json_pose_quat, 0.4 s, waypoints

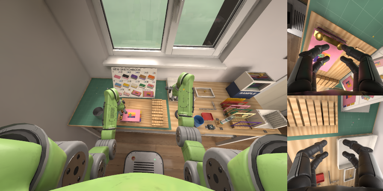R 574 -215 188, 25 4 -97, 97 -1 25, 39, tips 19 -28 147, 18 28 147, -18 28 147, -18 -28 147. L 468 193 85, 6 -12 -99, 90 44 0, 30, tips 19 23 146, 18 -23 146, -18 -23 146, -18 23 147. Base. Head 2 55. Camera 106 3 834, 58 2 -82, 4 -100 0
{"right": {"position": [0.574, -0.215, 0.188], "rotation": [0.075, 0.704, 0.698, 0.106], "gripper": 0.039, "thumb": [0.019, -0.028, 0.147], "index": [0.018, 0.028, 0.147], "middle": [-0.018, 0.028, 0.147], "ring": [-0.018, -0.028, 0.147]}, "left": {"position": [0.468, 0.193, 0.085], "rotation": [0.058, 0.526, 0.848, -0.037], "gripper": 0.030, "thumb": [0.019, 0.023, 0.146], "index": [0.018, -0.023, 0.146], "middle": [-0.018, -0.023, 0.146], "ring": [-0.018, 0.023, 0.147]}, "base": [0.000, 0.000, 0.000], "head": [0.042, 0.954]}

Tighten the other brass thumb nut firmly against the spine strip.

{"right": {"middle": [-0.018, 0.027, 0.147]}, "left": {"position": [0.494, 0.201, 0.082], "rotation": [0.070, 0.197, 0.978, -0.012], "thumb": [0.019, 0.024, 0.146], "middle": [-0.018, -0.022, 0.147], "ring": [-0.018, 0.022, 0.147]}}
